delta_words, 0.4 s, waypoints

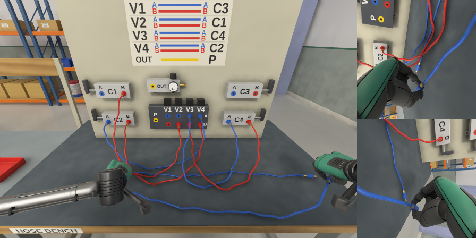R 494 401 346, 57 79 20, -31 -2 95, 0, tips 8 37 123, 19 57 126, 7 45 62, -10 43 55, -22 42 51. L -224 446 359, -59 79 17, -26 2 -97, 1, tips 14 -36 124, 18 -59 125, 7 -45 62, -10 -43 56, -22 -42 50. Base. Head 0 22. Camera 502, 0 46 89, 100 0 0

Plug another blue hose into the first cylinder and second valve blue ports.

R left 96 up 30 near 15 tipnear 1 ccw 13 tipleft 1t516534481i505465479m500500500r500500500l501499500 L left 9 up 35 near 25 tipnear 1 cw 12 close 1t505478492i502521492m500500500r500500500l501501500 B500500500
